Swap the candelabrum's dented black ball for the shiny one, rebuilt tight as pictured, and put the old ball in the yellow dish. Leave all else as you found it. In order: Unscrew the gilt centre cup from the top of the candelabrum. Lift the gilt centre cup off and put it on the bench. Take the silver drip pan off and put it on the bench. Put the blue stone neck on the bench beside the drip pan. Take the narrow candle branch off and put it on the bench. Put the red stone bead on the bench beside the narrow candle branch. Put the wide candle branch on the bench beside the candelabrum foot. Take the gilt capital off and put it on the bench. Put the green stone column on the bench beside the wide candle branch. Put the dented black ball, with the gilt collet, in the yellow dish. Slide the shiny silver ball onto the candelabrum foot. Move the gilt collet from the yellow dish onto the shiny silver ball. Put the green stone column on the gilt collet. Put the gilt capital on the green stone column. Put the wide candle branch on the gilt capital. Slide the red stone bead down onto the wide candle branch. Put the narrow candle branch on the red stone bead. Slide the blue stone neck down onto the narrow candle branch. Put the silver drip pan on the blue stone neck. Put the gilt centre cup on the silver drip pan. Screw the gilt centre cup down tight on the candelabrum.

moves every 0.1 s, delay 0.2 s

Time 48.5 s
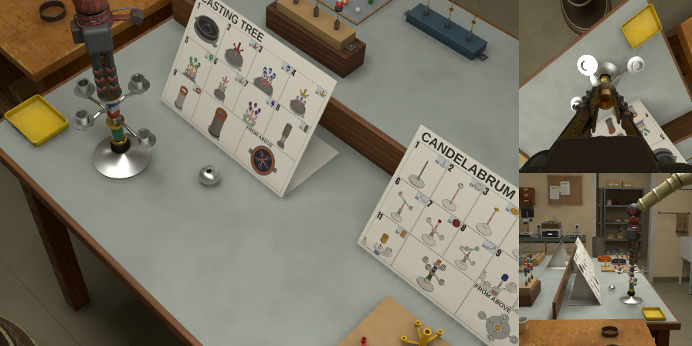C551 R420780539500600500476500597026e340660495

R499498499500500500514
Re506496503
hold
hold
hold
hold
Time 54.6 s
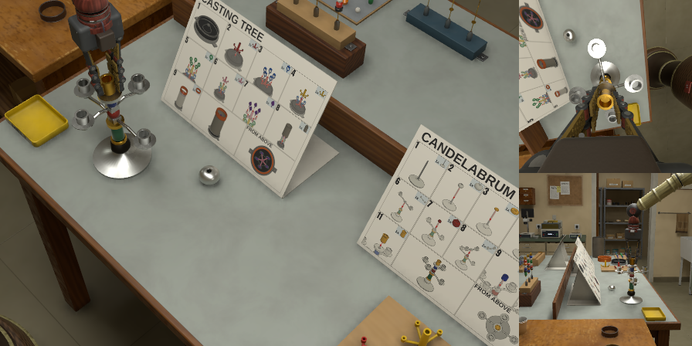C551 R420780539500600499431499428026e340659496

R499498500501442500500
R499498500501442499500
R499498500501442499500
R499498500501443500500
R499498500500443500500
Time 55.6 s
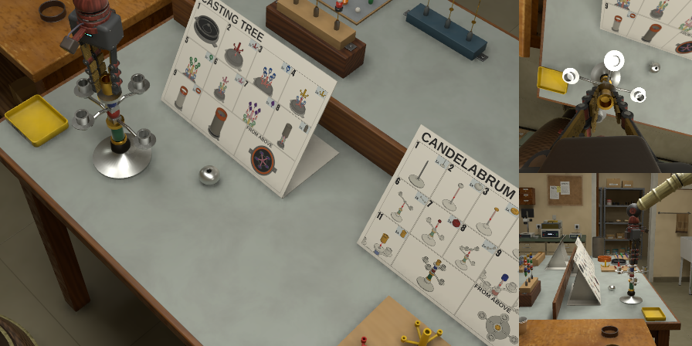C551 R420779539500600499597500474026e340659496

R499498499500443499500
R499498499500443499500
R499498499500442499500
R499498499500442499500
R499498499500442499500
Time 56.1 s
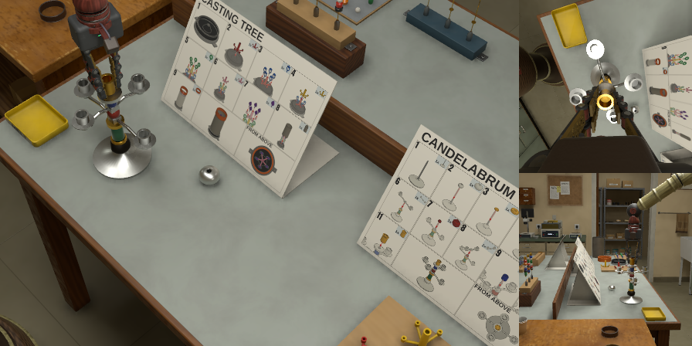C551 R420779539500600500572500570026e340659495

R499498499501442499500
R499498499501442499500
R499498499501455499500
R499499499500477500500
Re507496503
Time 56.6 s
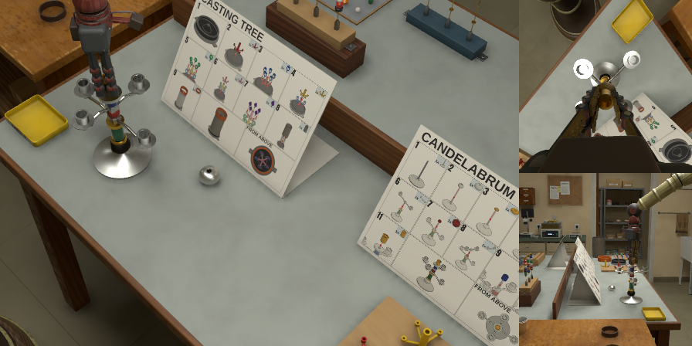C551 R420779539500600500482500598026e339659495

Re506496503
R499499499500500500500
hold
R499499499500500500514
hold
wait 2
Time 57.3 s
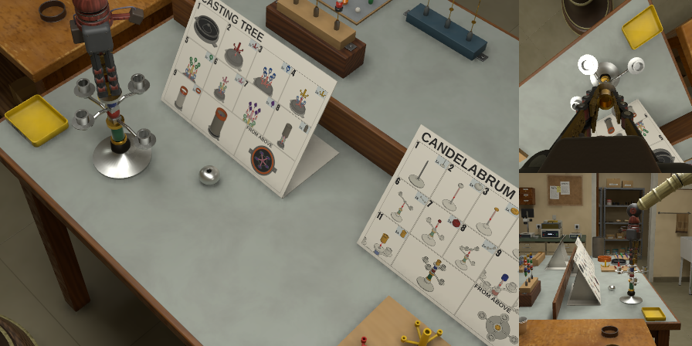C551 R420779539500600500476500597026e340659495

hold
hold
hold
hold
R500498499501512500500
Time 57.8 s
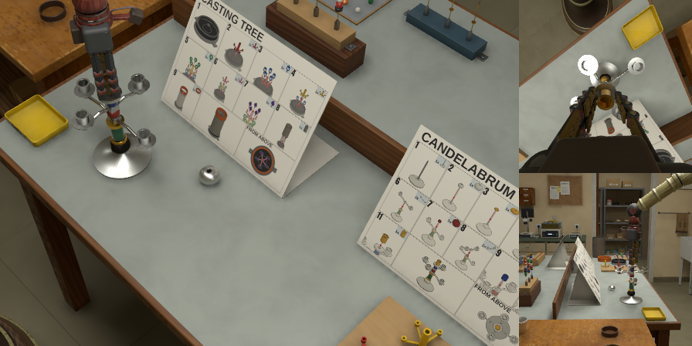C551 R420780539500600500476500597040e340659496

R500498499500533500500
R499498499500548500500
R499498500500553500500
R499498499500555500500
R499499499500555500500
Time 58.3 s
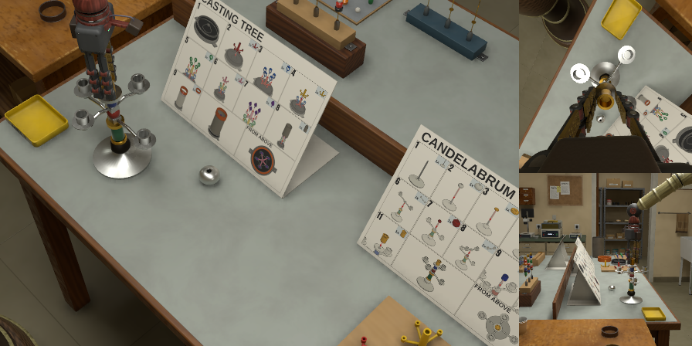C551 R420779539500600500534500594040e340659495

R499499499500555500500
R499498499500554501500
R499498499500554501500
R500499499500555500500
R500499499500555500500
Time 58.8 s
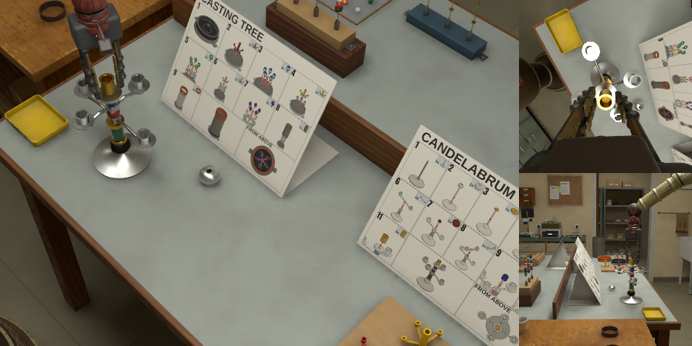C551 R420779539500600500597500524040e340659495

R499498499500555500500
R499498499500554500500
R499498499500554500500
R499498500500555501500
R499498500501555501500
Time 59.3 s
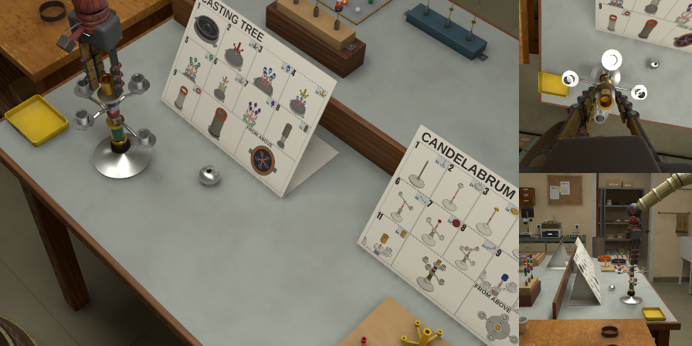C551 R420779539500600499574499433040e340659496

R499499499500555500500
R499499498500554500500
R499498499500554500500
R500498499500555500500
R500498499500555500500
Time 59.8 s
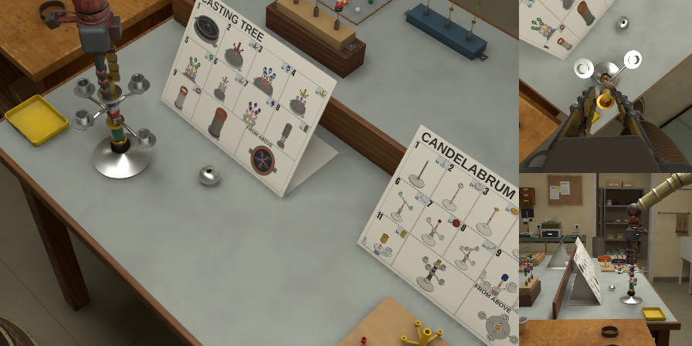C551 R420780539500600500485500401040e340659496

R499499499501554501500
R499498499501554500500
R499498499500555500500
R499498499500555500500
R499499499500554501500
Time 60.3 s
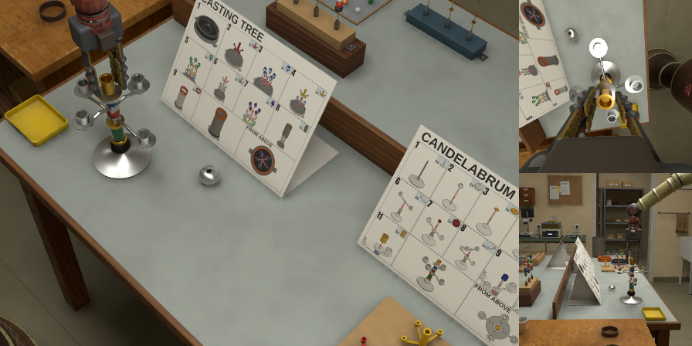C551 R420779539500600500409500458040e340659495

R499499499500554501500
R500498499500555500500
R499498499500543500500
R499498499500522500500
hold
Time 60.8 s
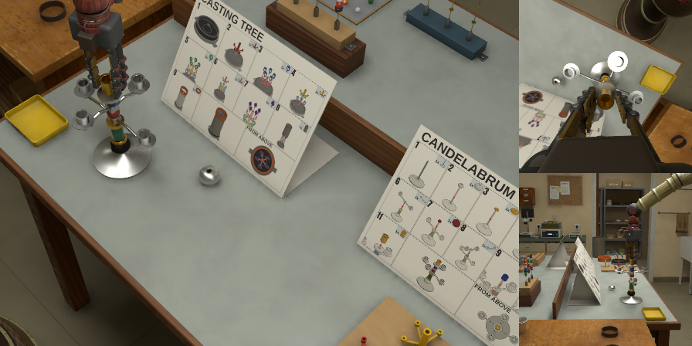C551 R420779539500600500412500547040e340659495

hold
R499499499500500500473
hold
hold
hold
hold
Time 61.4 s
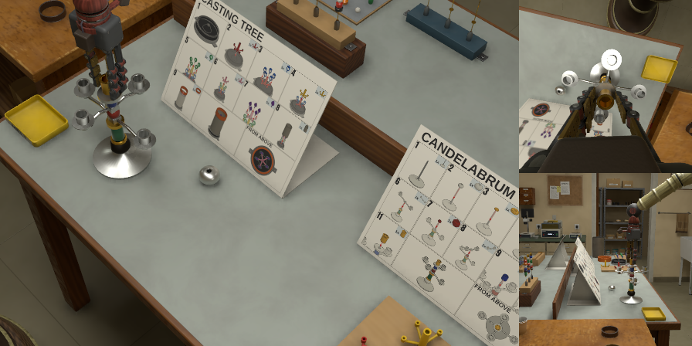C551 R420780539500600500415500552040e340659495

hold
hold
hold
hold
hold
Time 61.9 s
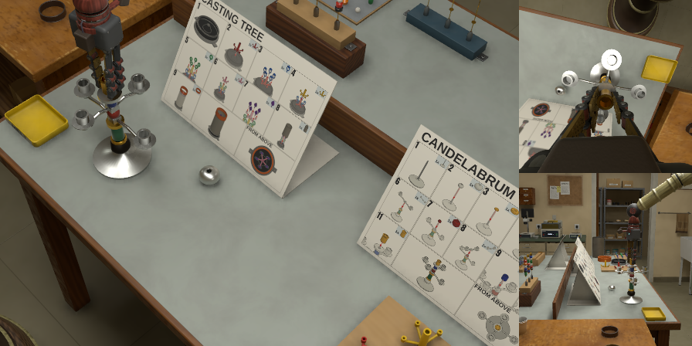C551 R420780539500600500415500552026e340659495

R499498499500487500500
R499498499500465499500
R499498500500449499500
R499498500500443499500
R499498500501442500500
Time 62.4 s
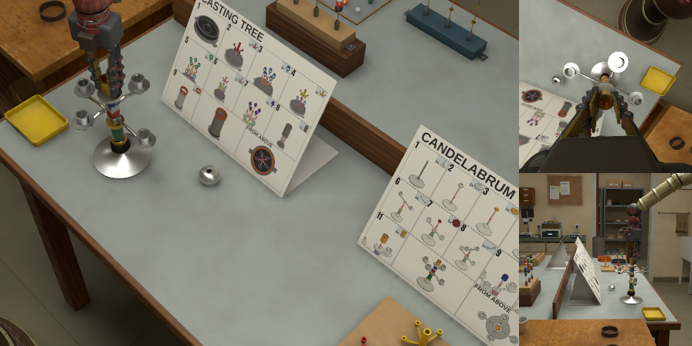C551 R420780539500600500401500513026e340659495

R499498500501442500500
R499498500501442499500
R499498500500442499500
R499498500500442499500
R499498500501442499500
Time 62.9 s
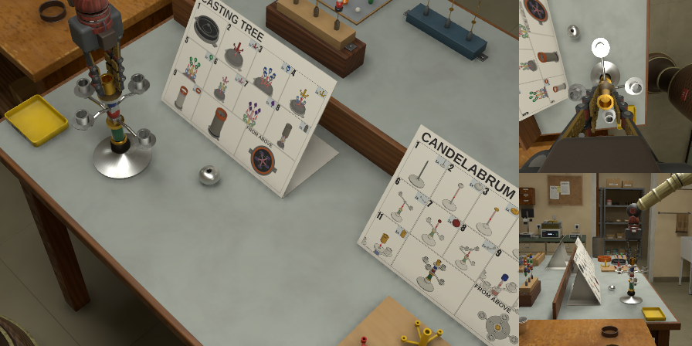C551 R420779539500600500439499421026e340660496

R499498500501442500500
R499498500500442500500
R499498500500442500500
R499498500501442499500
R499498500501442499500
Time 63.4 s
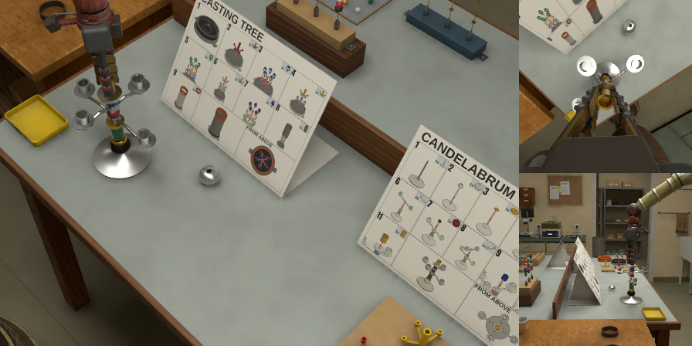C551 R420779539500600499537500407026e340660496

R499498500500442499500
R499498500500442500500
R499498499500442500500
R499498499500442499500
R499498499500442499500
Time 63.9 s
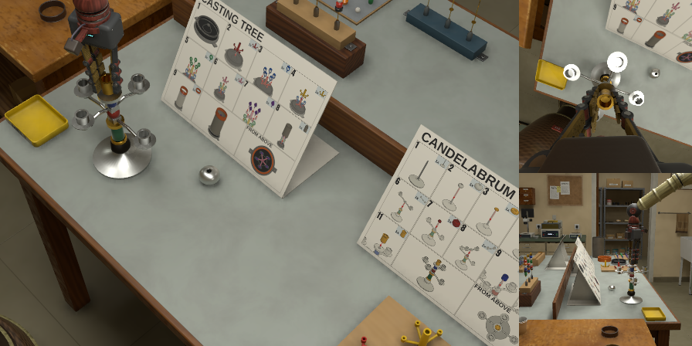C551 R420779539500600500599500485026e340660495

R499498499500442499500
R499498499500442499500
R499498499501442499500
R499498499501442500500
R499497499500455500500
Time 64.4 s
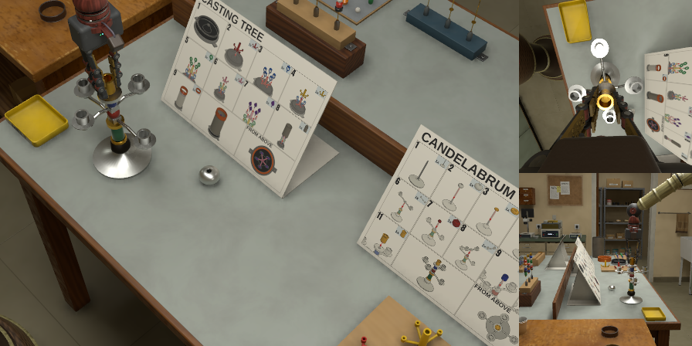C551 R420779539500600500563500578026e339660495

R499495499500477499500
R499494500
R499495499500499500500
hold
hold
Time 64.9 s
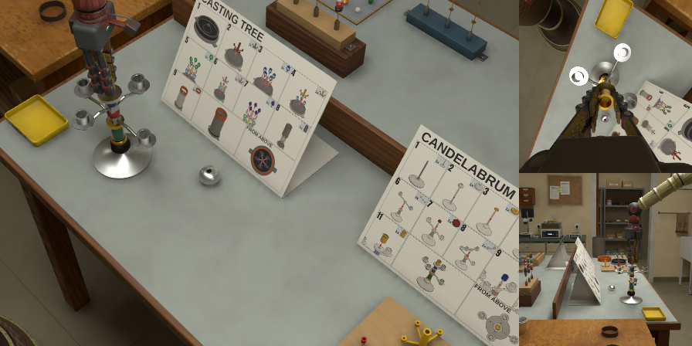C551 R420778539500600500526500597026e339659495

hold
hold
R499491499
R500483498
R503470494500501500500
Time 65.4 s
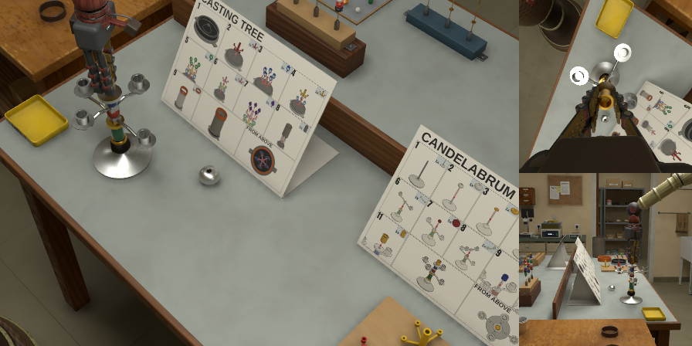C551 R420777539500600500526500597026e339659495

R508464487500503500500
R518468474500505500500
R527480462500507500500
R533492454500509500500
R535497452500510500500
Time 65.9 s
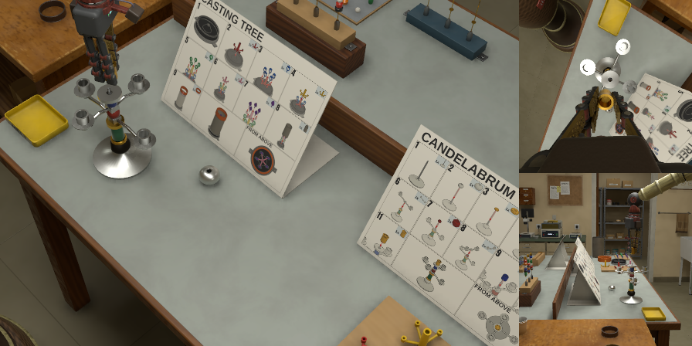C551 R427764529500600500533500595026e338657490

R534499452500509500500
R533498453499509499500
R532499453499509499500
R532499453499510499500
R533498453499510499500
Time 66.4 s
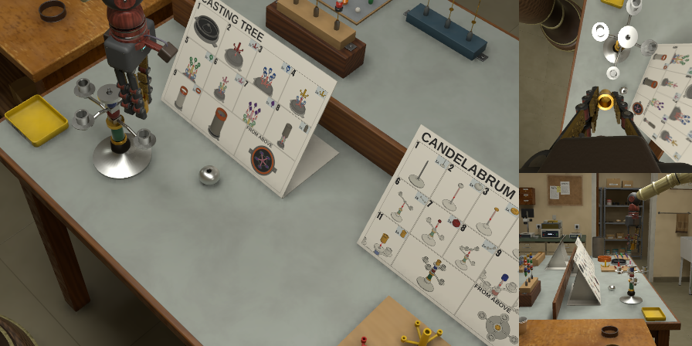C551 R445763505499600501548500588026e349661482

R533498453499509499500
R532499454500509499500
R532499454500509499500
R532499454499509499500
R532500454499510500500
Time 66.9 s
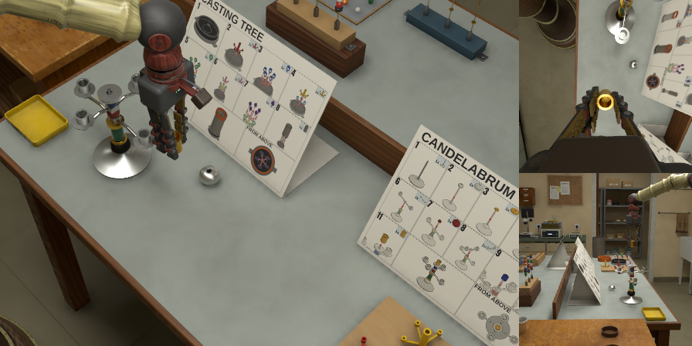C551 R463763481500600501562499578026e362669473

R532503455499510499500
R531509455499511499500
R529517458499512499500
R527526461500512499500
R523536467500512499500
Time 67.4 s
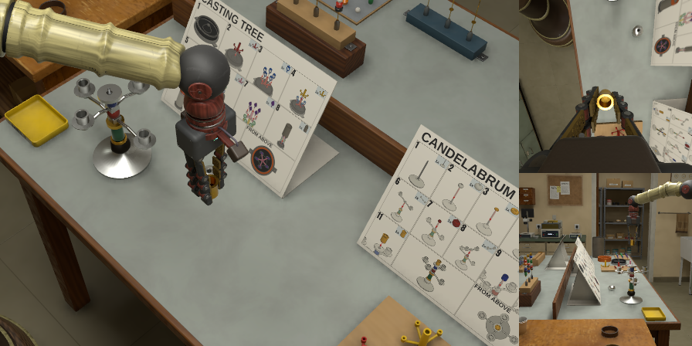C551 R480767457499600500576500565026e377683463

R518543473500513499500
R512549481499513499500
R508552487499512499500
R503554494499510499500
R500555499500510499500
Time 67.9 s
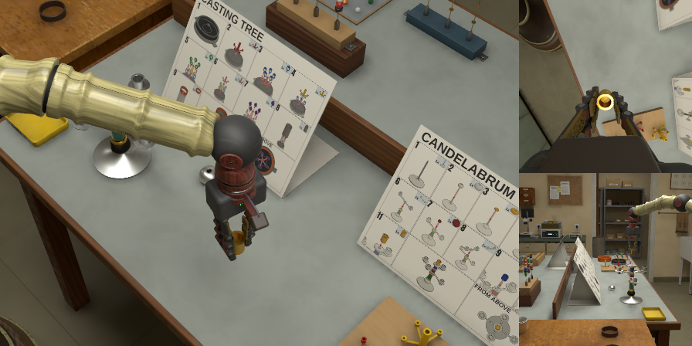C551 R490791444499600500588501547026e388701456

R498556501500510499500
R497556502500509499500
R497552502500508499500
R497546502500507499500
R498534501500506499500
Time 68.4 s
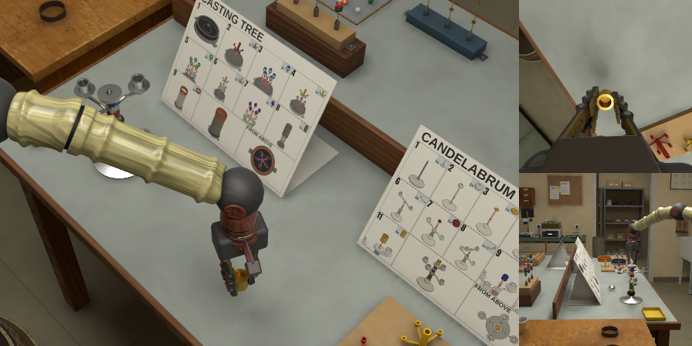C551 R491820443500600500595500531026e393714455

R497525501500504500500
R498515501
R498510501
R499504501
hold
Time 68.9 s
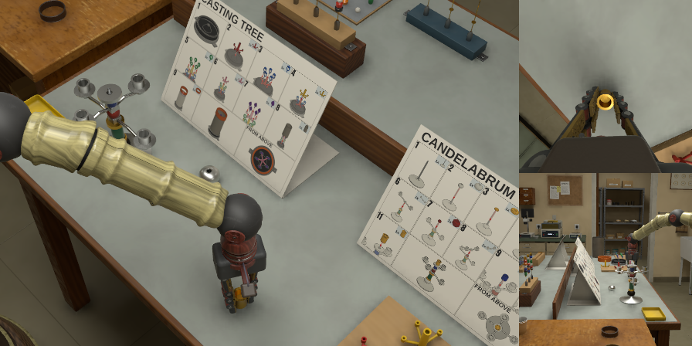C551 R491833444500600500597500526026e395722455

hold
R499500500
R499499499500500499516
hold
hold
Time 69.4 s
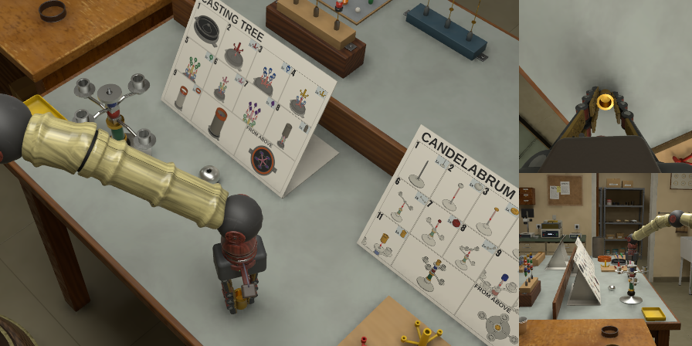C551 R491833443500600500597500526026e395722455

hold
hold
hold
hold
hold
hold
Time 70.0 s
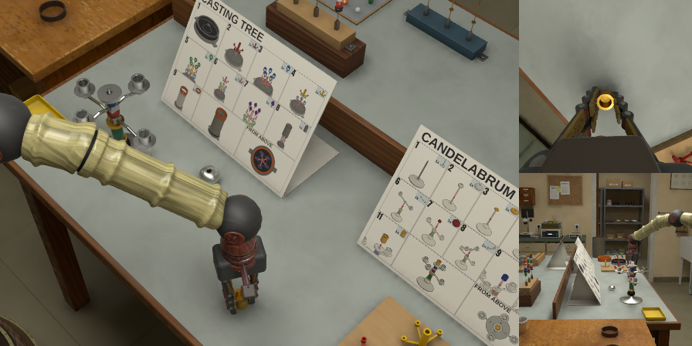C551 R491834443500600500597500526031e395722455

hold
hold
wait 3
R498497501
hold
hold
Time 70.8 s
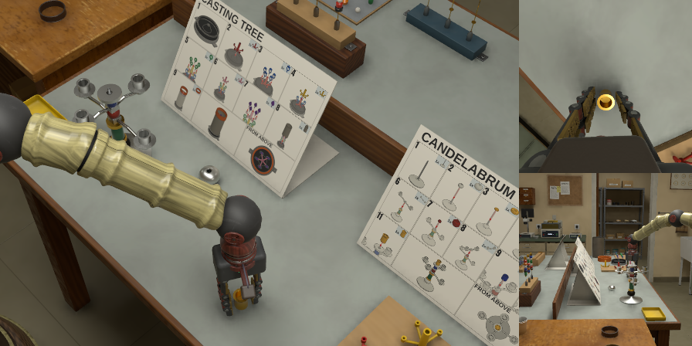C551 R491834443500600500597500526042e395722455

hold
R498492501
R498483501
R499468500500502500500
R498457500500504500500
R499447500500507500500
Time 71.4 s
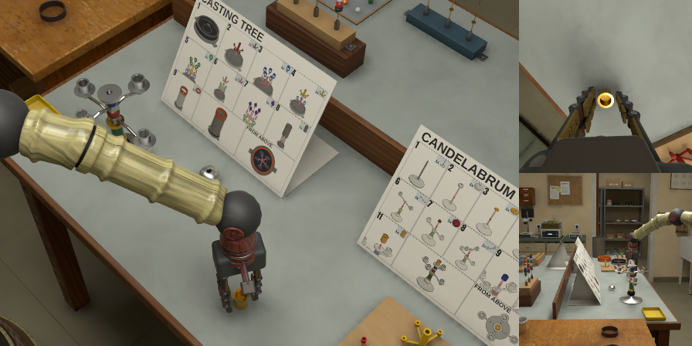C551 R491828444500600500597500525042e394718455

R498444501500509501500
R496442503500510501500
R494443507500511501500
R490444513500512500500
R485447519500513501526
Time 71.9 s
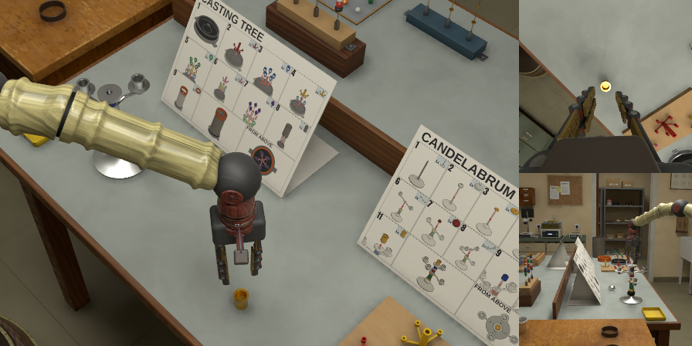C551 R490800445501600500600499509042e388703457

R480452526500514501500
R475459532500514501500
R471469538500513501500
R468477542500513501500
R466486545501512501500
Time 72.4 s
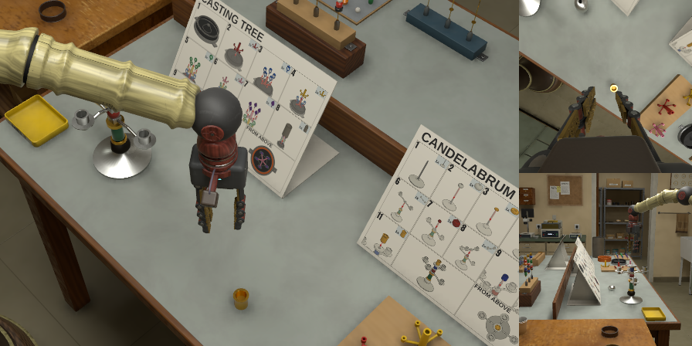C551 R480778459501600499599499485043e377684464

R465492546501511501500
R465496545501510501500
R465497546500510501500
R465498546500510501500
R465498546501510501500
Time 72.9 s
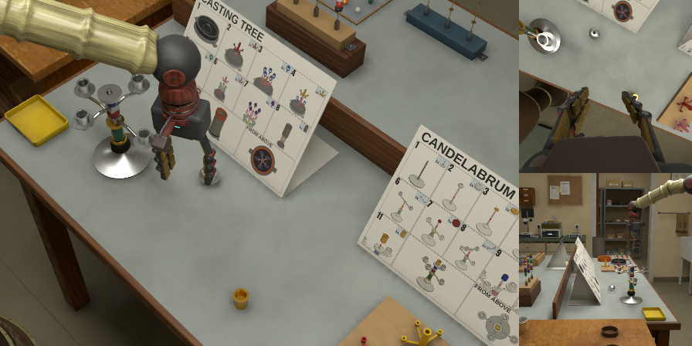C551 R463775482501600499594499465068e363671474

R465498546501510500500
R465498546501510500500
R465497546500510501500
R464498546501510501500
R465498546501510501500
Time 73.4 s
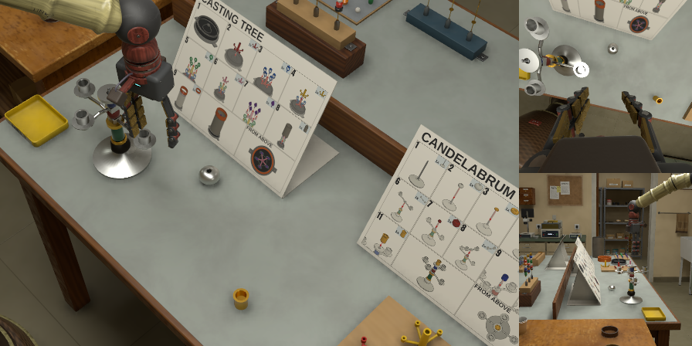C551 R445775506501600499586499449068e351664484

R465498546501510501500
R466498545500509501500
R467498543500509501500
R471499537501508501500
R477498530501507500500
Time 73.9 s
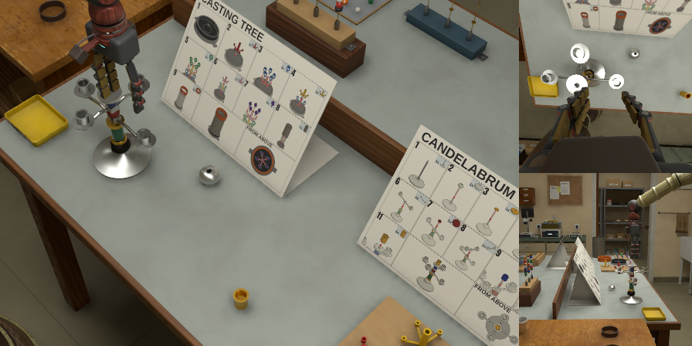C551 R428775529500600499576499435068e341660492

R484498520501504500500
R490498512501502501500
R495499504501501501500
R499499500
hold
